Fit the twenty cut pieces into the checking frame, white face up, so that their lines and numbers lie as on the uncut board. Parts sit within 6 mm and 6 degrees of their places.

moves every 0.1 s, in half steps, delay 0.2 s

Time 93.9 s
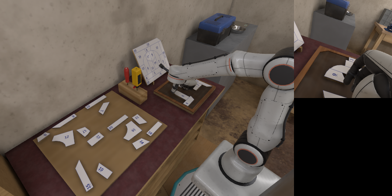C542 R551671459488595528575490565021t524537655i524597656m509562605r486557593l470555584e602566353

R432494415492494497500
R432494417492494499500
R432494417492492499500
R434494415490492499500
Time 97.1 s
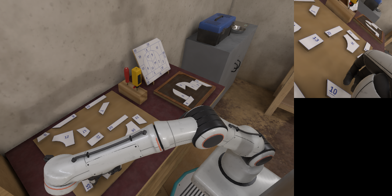C542 R457680332498600500552501585021t524537655i524596656m509562605r486557594l470555584e544598327

hold
R502498502
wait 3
R502504498498498500500
R504510498
R504512498
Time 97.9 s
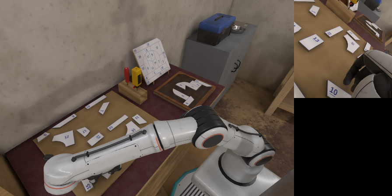C542 R457680332498600500552501585021t524537655i524596656m509562605r486557594l470555584e544598327

R502512500500500502500
hold
hold
hold
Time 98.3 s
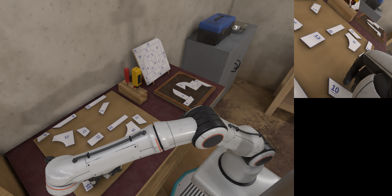C542 R457683332498600499552502586021t524537655i524596656m509562605r486557594l470555584e544598327

Rt500502500i500497500
Rt501508499i501492500
R502500500t500502500i500499500
Rt500503499i500498499m500500499r500500499l500500499
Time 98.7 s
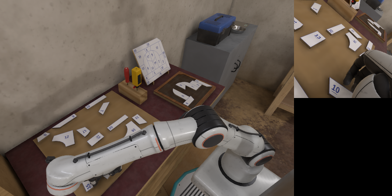C542 R457683332498600499552502586020t524537655i524596656m509562605r486557594l470555584e544598327

Rt500506497i501494497m500500496r500500496l501501497
Rt501511496i502489496m500499495r500500496l501501496
Rm500500495r500500496l501501496
Rt501511496i502489496m500500495r500500496l501501496
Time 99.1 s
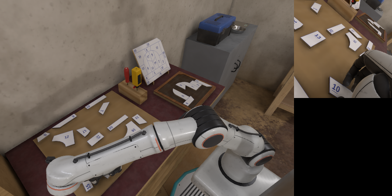C542 R457683332498600499552502586013t524542654i524592656m509562603r486557592l470555583e544598327

Rm500500496r500501496
Ri502488495m500500496r500501496l500501497
Rm500500496r500501496l500501497
Rt501512495m500500496r499501496l500501497
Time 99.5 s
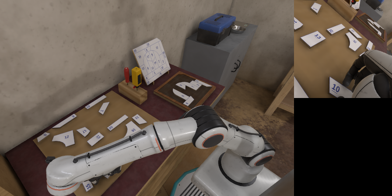C542 R457683332498600499552502586013t524542654i525591656m509562597r486558586l470557578e544598327

Rm500501496r499501496l500501497
R504496500
R506480504m500502498r500502498l500501498
R511458511500498500500
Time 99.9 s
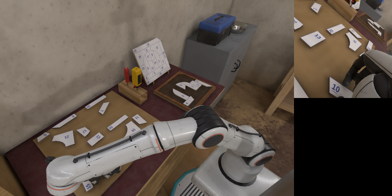C542 R457683332498600499552502586013t525542655i525591656m509562591r486559581l469558574e544598327

R528438530500492500500
R545430547500484500500
R558432562500480500500
R567442571500480498500
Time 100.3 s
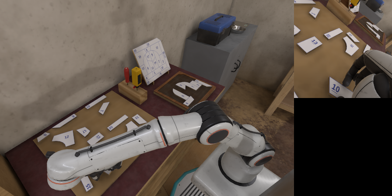C542 R459675335498600499549502587014t525542655i525591656m509564590r486560580l469559572e548592329

R571454577502480498500
R570460579502478498500
R572464579502480498500
R574468582502480498500
